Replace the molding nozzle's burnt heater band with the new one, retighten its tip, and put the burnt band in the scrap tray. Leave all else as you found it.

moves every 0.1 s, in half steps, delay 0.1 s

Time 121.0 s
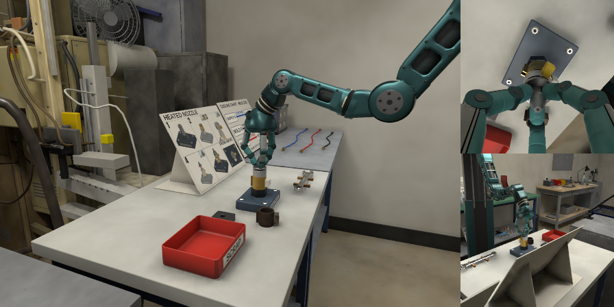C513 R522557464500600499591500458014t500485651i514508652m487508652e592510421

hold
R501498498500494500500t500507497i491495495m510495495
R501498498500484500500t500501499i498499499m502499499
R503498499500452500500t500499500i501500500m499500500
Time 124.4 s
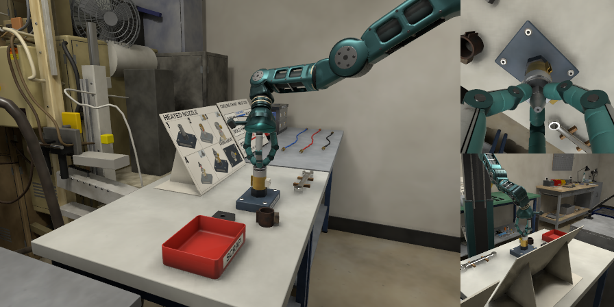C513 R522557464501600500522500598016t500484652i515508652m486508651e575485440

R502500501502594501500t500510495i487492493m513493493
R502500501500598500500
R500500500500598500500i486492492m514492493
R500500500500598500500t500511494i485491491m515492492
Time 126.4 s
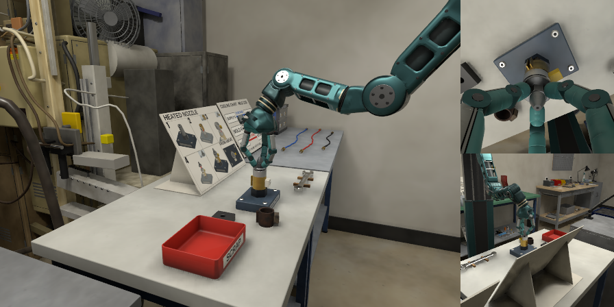C513 R522557464501600500597499523020t500481652i516510652m485509652e591507426

R499500502499394502500
R499498502500394500500
R499498502500402500500t500499501
R498498499497438501500m499501501
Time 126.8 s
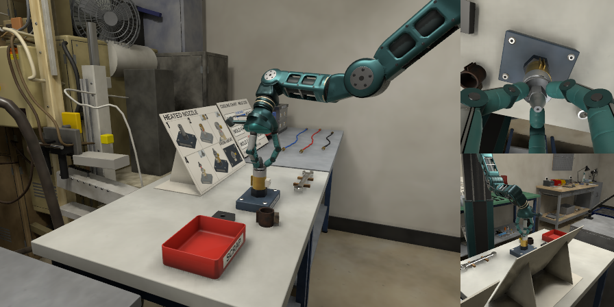C513 R522557464500600501553499585024t500480651i518510652m483510652e583497435

R500498500t500499501i501501500
Rt500499500
hold
hold
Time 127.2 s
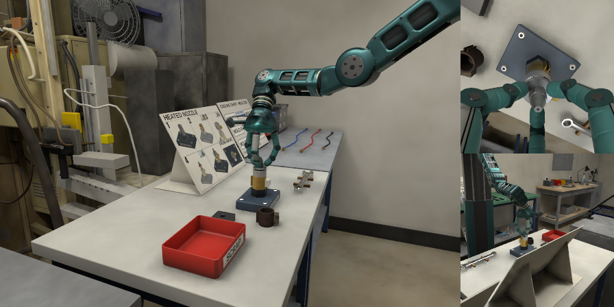C513 R522557464500600500537500593026t500479652i519511652m482511652e579491438

hold
hold
R500502500
R502502501
hold
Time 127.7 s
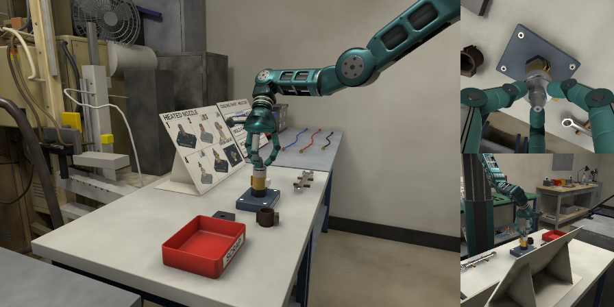C513 R522557464500600500538500593026t500478652i519511652m482511652e579491438

hold
hold
Rt500504500i496498500m504498500
hold
Rt500504500m505497500
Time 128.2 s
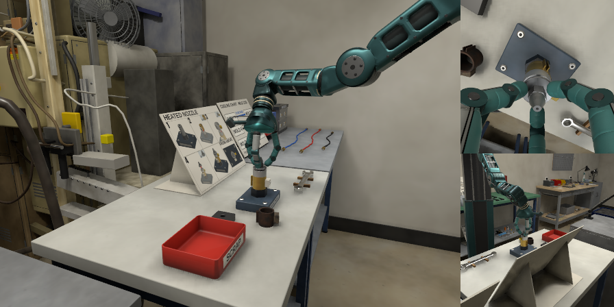C513 R522557464500600500538500593025t500479652i518511652m482510653e579491439

Rt500504500i496498500m505497500
Rt500504500i496498500m505497500
Rt500501500i499499500m502499499
Rt500505497i493496496m508496495
Rt500510494i487492492m514492491
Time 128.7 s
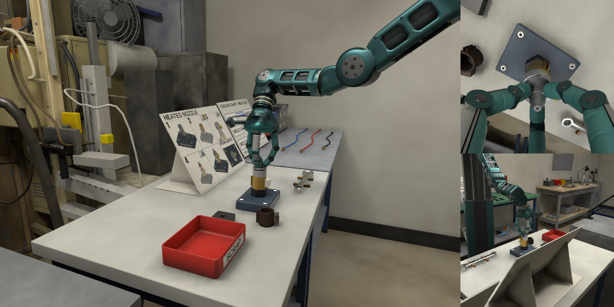C513 R522557464500600500538500593017t500483653i515509653m487508654e579491439

Rt500513493i484491490m517490490
Rm516491490
hold
hold
R500498500500502500500m515491491
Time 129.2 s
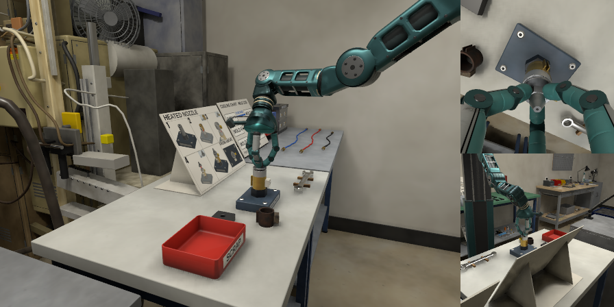C513 R522558464500600500538500593014t500484652i514508652m488507652e579491439

R500498500500508500500
R500498500502532501500
R500498500503570499500
R500498500500596500500
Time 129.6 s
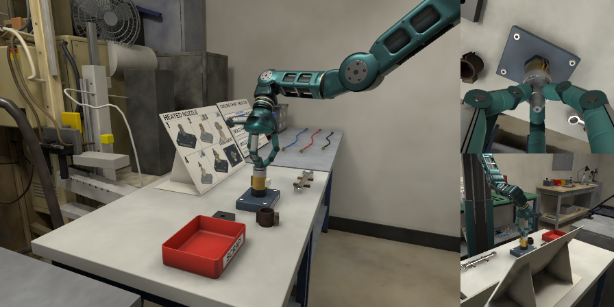C513 R522558464500600500553500585014t500484652i514508652m488507652e580493437

R500500500500604500500
R500500500502606501500
R500498500502606501500
R500498500500606500500
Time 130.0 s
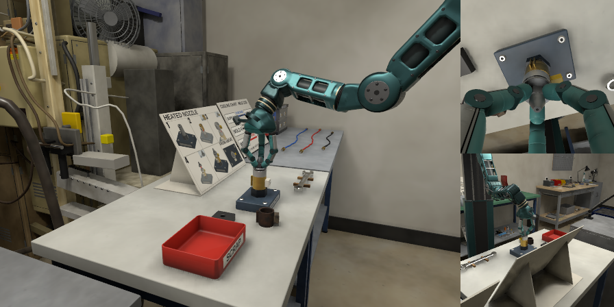C513 R522558464501600500597499524014t500484652i513508652m488507652e589505428

R502500501500606500500
R500498500502582501500
R500498500502540501500
hold
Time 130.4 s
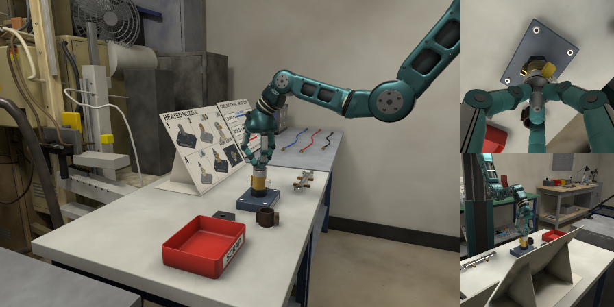C513 R522558464500600500592500460014t500484652i513508652m488507652e592510421

hold
R502498501500494500500t500509496i489493494m512493493
R502498501500484500500t500503499i496498498m504498498
R502498501500452500500t500499500i501500500m499500500
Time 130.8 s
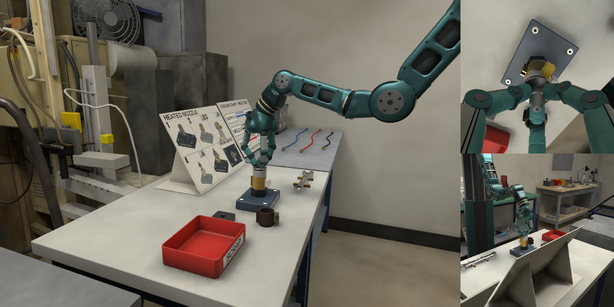C513 R522558464500600500592500462014t500484652i514508652m487507652e592510421

R502500501500420500500t500499500i501501500
R502500501500404500500t500498500i501501500m499501500
R502500501498402499500t500498499i502501499m499501499
R500500500498400499500t500498499i502501499m499501499
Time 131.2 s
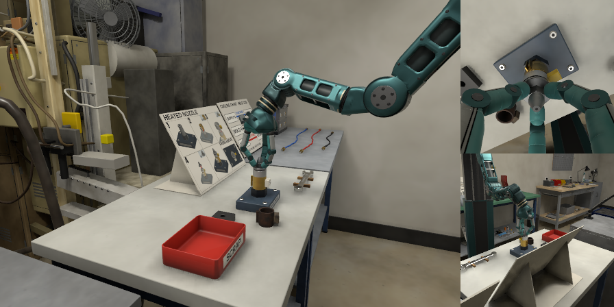C513 R522557464500600501598500518020t500481653i516509652m485509653e591507425

R498500499498400499500
R498500499497402501500m497502500
R500500500497404501500i501501501
R500500500499408502500t500499501
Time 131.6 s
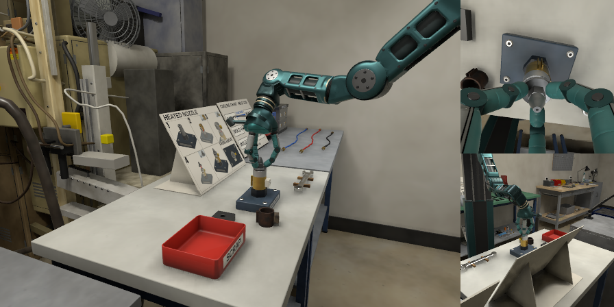C513 R522558464500600500561500579024t500479652i517510651m483510652e584498434

R500498500500412500500i501501501
R500498500500440500500
R498498499498474499500
R501500498
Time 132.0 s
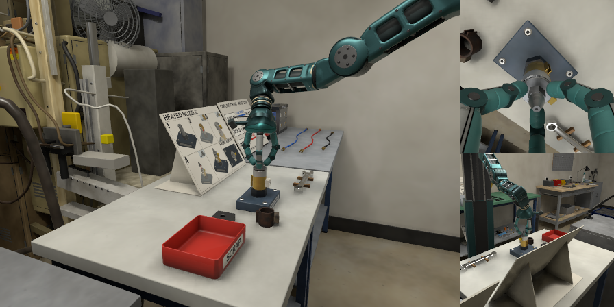C513 R522558464500600500514500599026t500478653i518511652m482511652e575484441

hold
Rt500501500
Rt500505500i496498500m503498500
Rt500505500
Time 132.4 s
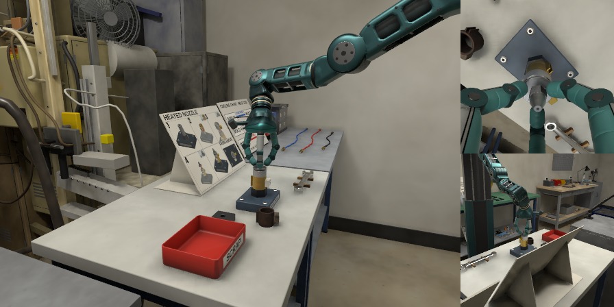C513 R522557464500600500513500599026t500479653i518511652m482511652e573483441

Rt500505500i496498500m503498500
Rt500505500i496498500m504498500
Rt500501500i500500499
Rt500500499i500500499m501499500
Rt500506497i493496497m505497497
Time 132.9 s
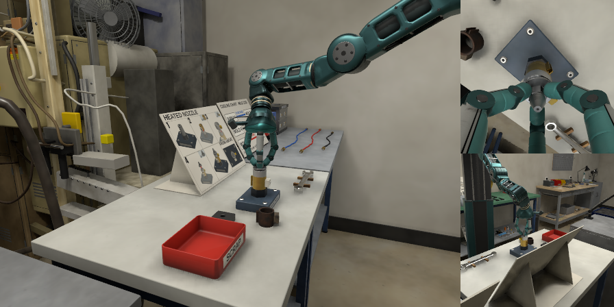C513 R522557464500600500513500599018t500483653i516509652m485508653e573483441

Rt500511495i487492494m510494494
R500500500500504500500t500515493i482490491m515491491
R500500500500512500500
R500500500502538501500
R502500501502572501500
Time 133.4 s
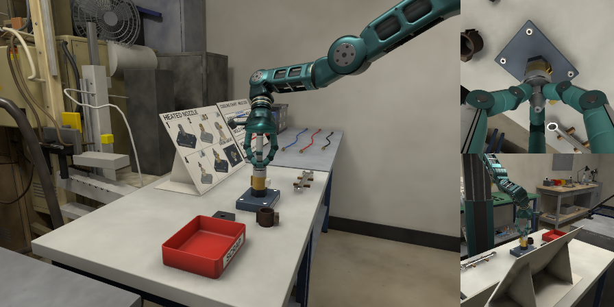C513 R522558464500600500517500599014t500485652i514508652m487508652e574484441

R502500501500592500500
R502500501500598500500
R502500501500600500500
R502500501500600500500
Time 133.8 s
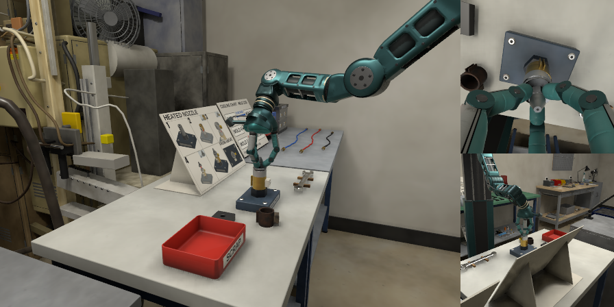C513 R522558464501600500570500572014t500485652i514508652m487508652e584498434

R502500501502598501500
R502500501502598501500
R502500501502600501500
R502500501501598498500
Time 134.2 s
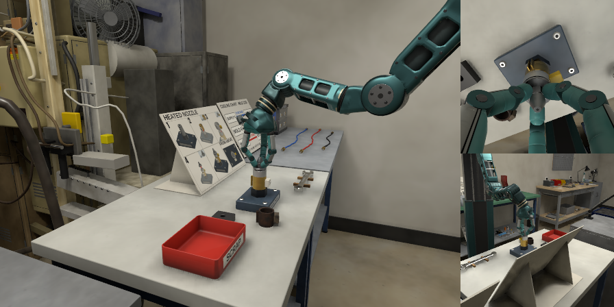C513 R522558464500600499600500507014t500485652i514508652m487508652e591507425

R502500501503570499500
R502500501502530501500
hold
hold
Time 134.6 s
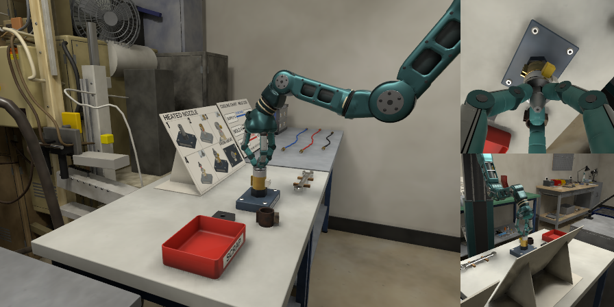C513 R522558464500600500591500459014t500485652i514508652m487508652e592510421

R502500501501494498500t500509496i490494495m509494495
R502500501501484498500t500502499i498498499m502499499
R503500499500452500500t500499500i501500500m499500500
R503500499498420499500t500499500i501501500m499501500
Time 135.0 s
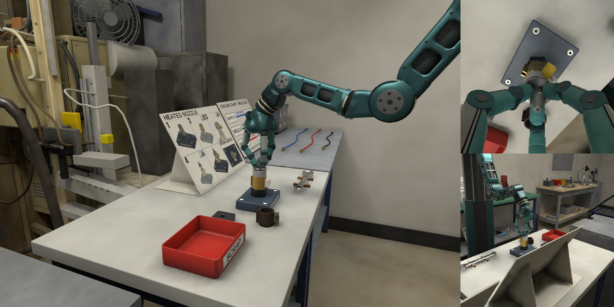C513 R522558464500600500593500464015t500485652i514508652m486508652e592510421

R500500500498404499500t500499500i502501500m498501500
R499500502500402500500t500499499i502501500m498501500
R500500500499402502500t500497499i503502500m497502500
R500500500499402502500
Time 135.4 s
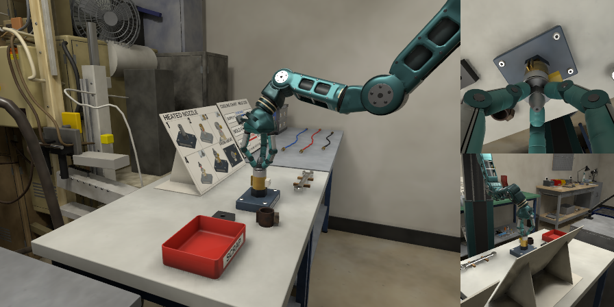C513 R522558464501600500596499527021t500481653i516509653m484509652e590506427

R499498502500402500500m499501500
R499498502500404500500t500499500
R499500502498408499500
R499500502498414499500m499500500
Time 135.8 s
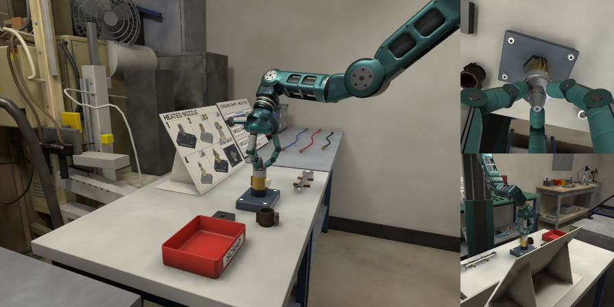C513 R522558464500600501554499584025t500479652i518510652m482510652e582495436

R500498500500440500500
R499498497500474500500
hold
hold
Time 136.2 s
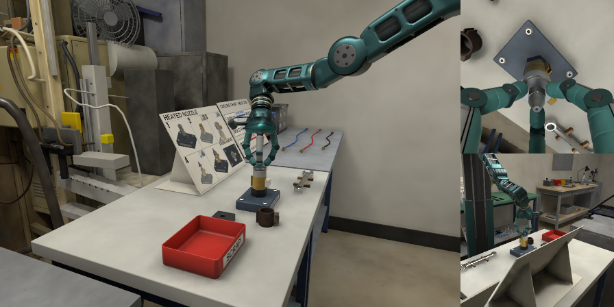C513 R522558464500600500513500599026t500479652i518510652m482511652e574484441

hold
hold
Rt500503500i497498500m502499500
Rt500504500i496498500m503498500
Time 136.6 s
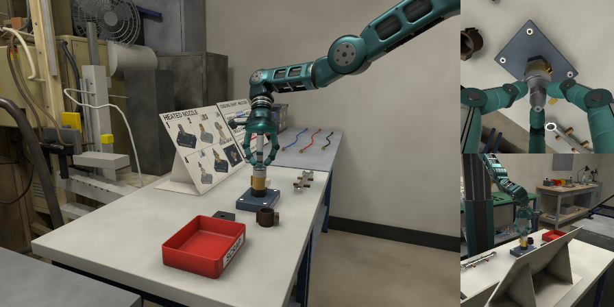C513 R522557464500600500513500599026t500479652i518510652m481511652e574483441

Rt500504500i496498500
Rt500504500i496497500m503498500
Rt500499500i500500499m504498500
Rt500502499i495497498m503498499
Rt500507496i489494494m509495495
R500500500500506500500t500510496i487492493m510494494
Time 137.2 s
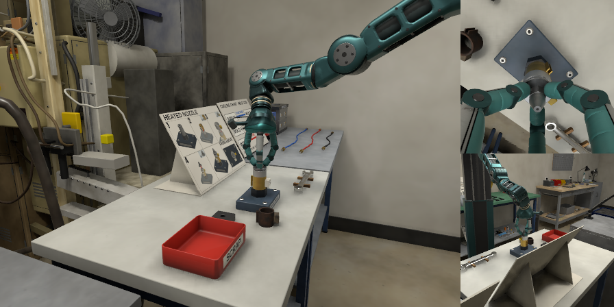C513 R522557464500600500513500599019t500482652i516509653m485509653e574483441

R500500500500522500500
R502500501500556500500
R502500501500584500500i489493494
R502500501500596500500m510494494
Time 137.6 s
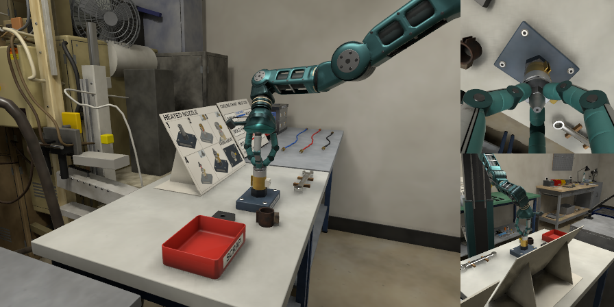C513 R522558464501600500533499594017t500483652i514508652m485508652e577489439

R502500501502598501500t500510496i487492493m512493494
R502500501502598501500t500511495i485491492m513492493
R503500499502598501500t500512494i484490491m514492492
R503500499500598500500
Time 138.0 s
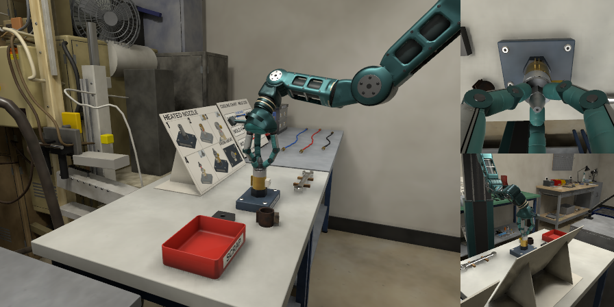C513 R522558464501600500587499550016t500483652i514508652m486508652e587503431

R501500498500598500500
R501500498502598501500
R501500498502588501500
R500500500503550499500
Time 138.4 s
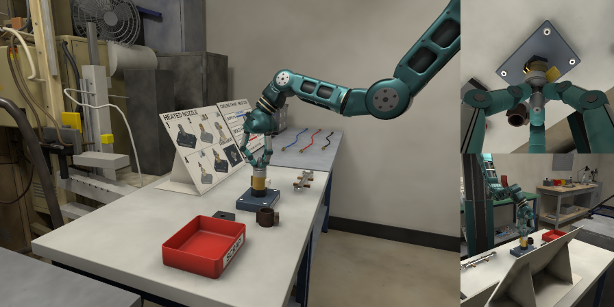C513 R522558464500600499598500480016t500484652i514508652m486508652e592509423

R500500500501516498500
Rt500511495i485491492
Rt500508496i489493494m510494495
Rt500509496i487492493m511493494
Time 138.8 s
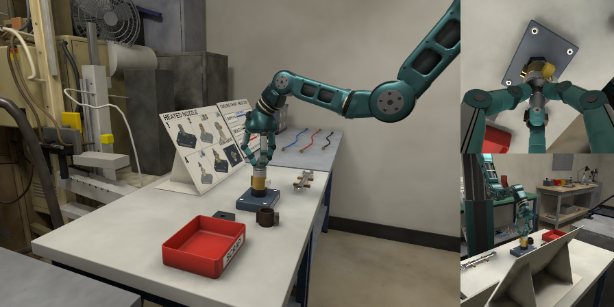C513 R522558464500600500591500459016t500484652i514508652m486508652e592510421

Rt500508496i489493494m509494495
R501500498i489493494
Ri489493494
Ri490493494
R501498498
hold
Rt500507497i491493495m508495495
R501498498500496500500t500503499i496497498m504498498
R501498498500490500500t500499500i501500500m499500500
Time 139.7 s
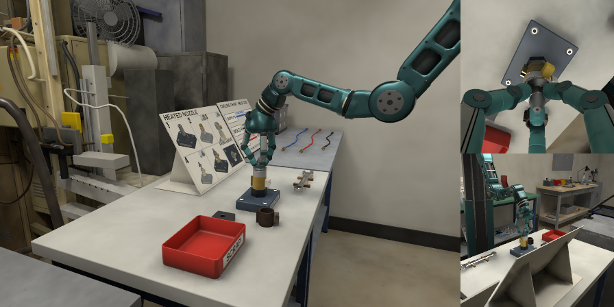C513 R522558464500600500591500459017t500483652i514508652m486508652e592510420

R501500498500464500500t500499500
R503500499500430500500t500499500i501501500m498501500
R502500501500410500500t500498500i502501500m497501500
R499500502500406500500
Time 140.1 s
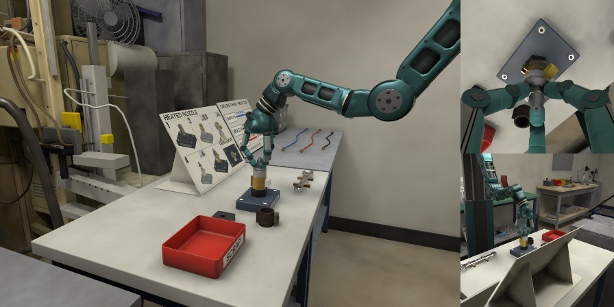C513 R522558464500600500599500485020t500481652i516509652m485509652e592509423

R499500502500406500500
R499498502499406502500t500499500i502501500
R499498502497404501500m499501501
R501500503498406499500t500499500
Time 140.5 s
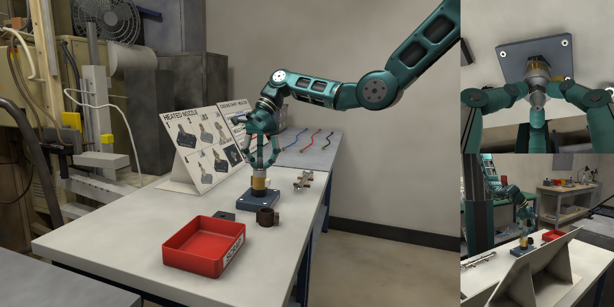C513 R522558464500600500585500553024t500480652i518510653m482510652e588503430

R500498500500434500500
R498498499500470500500
hold
hold
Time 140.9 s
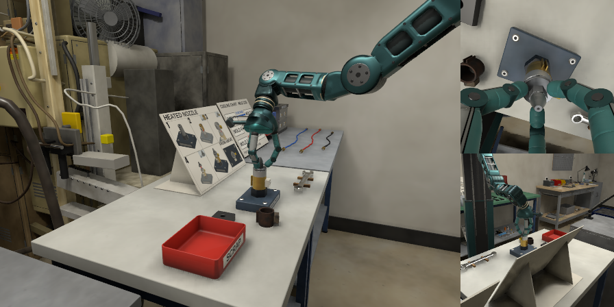C513 R522558464500600500551500586026t500479652i519511653m481511653e581495436

Rt500501500i499499500m501499500
Rt500505500i495497500m505497500
hold
Rt500505500i495497500m505497500
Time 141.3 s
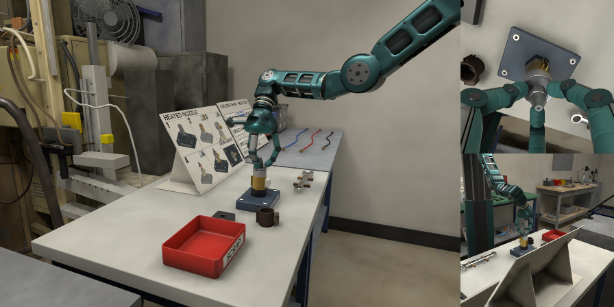C513 R522557464500600500551500586023t500480652i518510653m483510653e581494437

Rt500505500i499500500m505497500
Rt500501500i498499499m502499499
Rt500505497i491495495m508496495
Rt500508495i486492492m512493492
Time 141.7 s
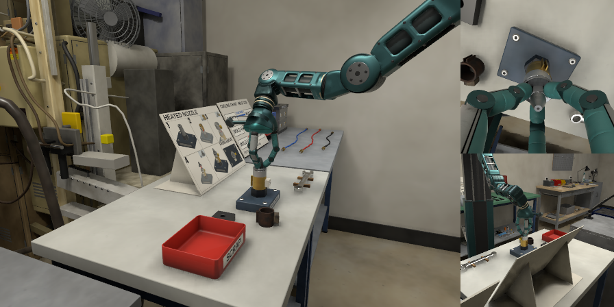C513 R522557464500600500551500586016t500484653i516509653m486508654e581494437

hold
Rt500508496i488493494m511494494
hold
R500498500500504500500
R500498500500512500500
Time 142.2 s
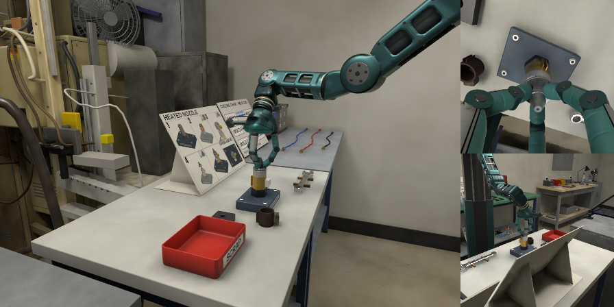C513 R522558464500600500551500586014t500485652i514508652m487507652e581494437

R500500500500538500500
R502500501500570500500
R503500499502590501500
R503500499502594501500m511494494
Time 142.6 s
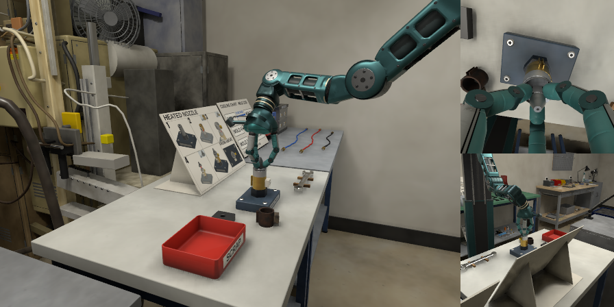C513 R522558464501600500573500569014t500485652i514508652m487507652e585499433

R503500499500596500500t500510496i486492493m513493493
R503500499500596500500t500511495i485491492m514492492
R503500499502596501500t500512494i484490491m516491491
R503500499502594501500
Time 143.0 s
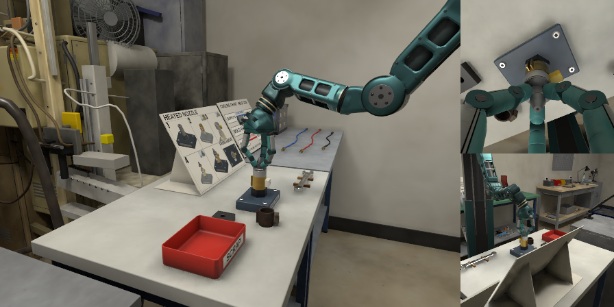C513 R522558464500600499600500505014t500485652i514508652m487507652e591507425

R503500499503566499500
R503500499501530498500
hold
hold
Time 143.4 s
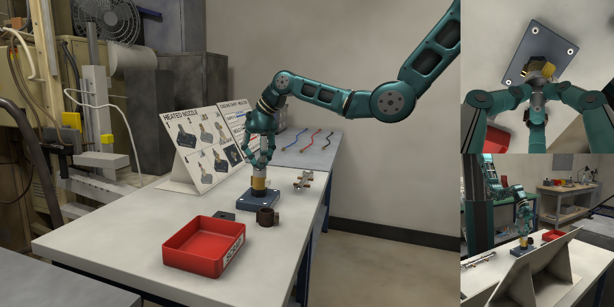C513 R522558464499600500591500459013t500485652i514508652m488507652e593510420

R503498499501494498500t500511495i486491492m514492492
R503500499500482500500t500505498i493496497m506496497
R503500499500450500500t500499500i501500500m499500500
R503500499500420500500
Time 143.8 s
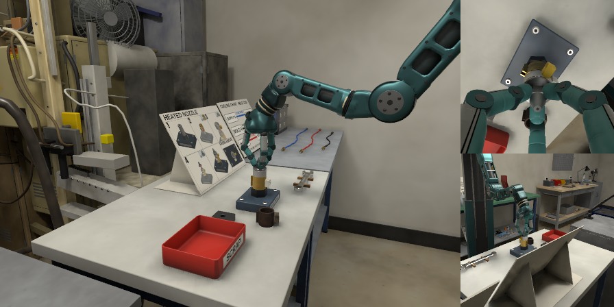C513 R522558464500600500593500463014t500485652i514508652m487507652e593510421

R503500499500404500500t500499500i501501500m499501500
R502500501500402500500t500499499i502501499m498501499
R499500502500402500500t500498499i503502500m497502500
R499500502498402499500t500498499i503502499m497502500
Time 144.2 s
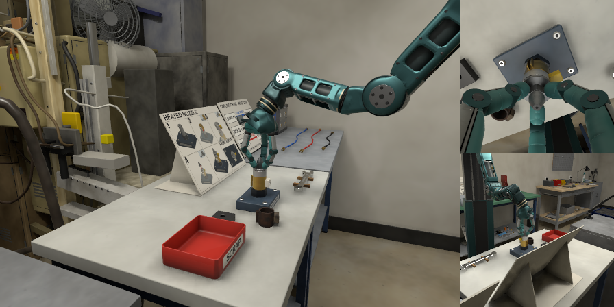C513 R522558464500600500596500527020t500481653i516509653m486508652e590506427

R499498502498402499500i502501500
R499498502499404502500m498501500
R499498502499408502500
R499500502500414500500
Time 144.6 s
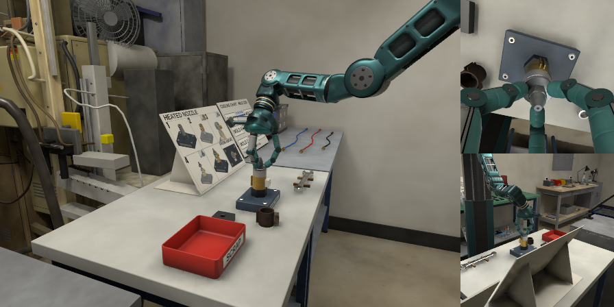C513 R522558464500600500554500584025t500479652i519511652m483510652e582495436

R498498499500440500500
R499498497498474499500
hold
Rm499500500
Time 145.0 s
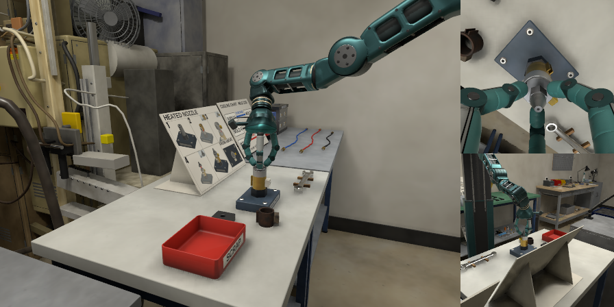C513 R522558464500600500513500599026t500479652i519511652m482511652e574484441

Rt500500501i499500500m501500500
Rt500504501i496498500m504498500
hold
Rt500505500i496498500m504498500
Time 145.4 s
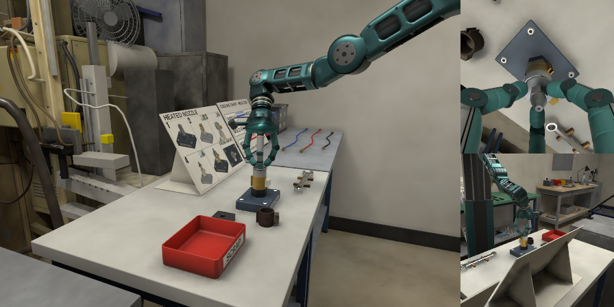C513 R522558464500600500513500599024t500479653i518510652m483510652e574483441

Rt500506500i499500500m504498500
Rt500506500m500500499
Rt500503498i495497498m505497498
Rt500507495i488493494m511494494
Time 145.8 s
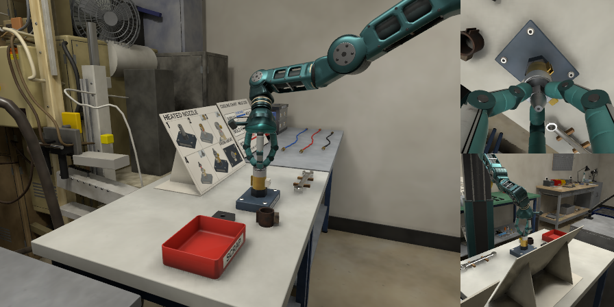C513 R522558464500600500513500599018t500485654i517510653m485509653e574483441

Rt500508495i486492493m513493494
hold
Rt500509496i486492493m513493493
R500500500502504501500t500510495i485491492m515492492
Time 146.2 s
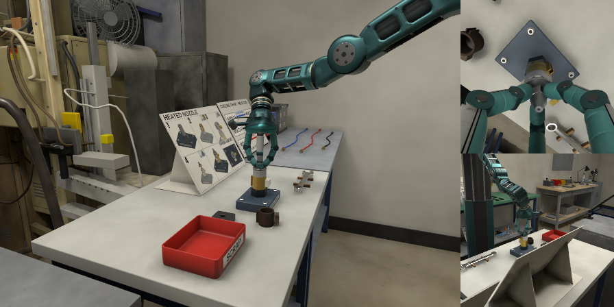C513 R522558464500600500513500599016t500485652i515509652m486508652e574483441

R500500500500510500500t500512494i483491490m516491491
R502500501500538500500
R501500503500572500500i483491490
R502500501502592501500
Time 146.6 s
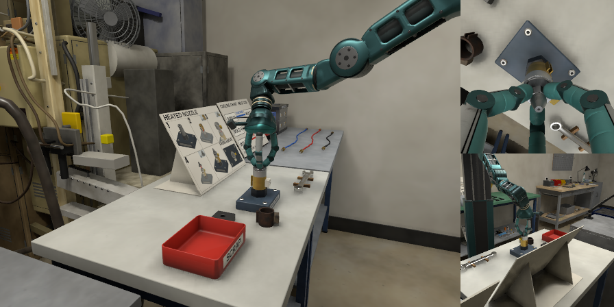C513 R522558464500600500526500597015t500486652i515509652m486508652e576487440

R502500501502598501500
R502500501500600500500
R502500501500600500500
R503500502502598501500
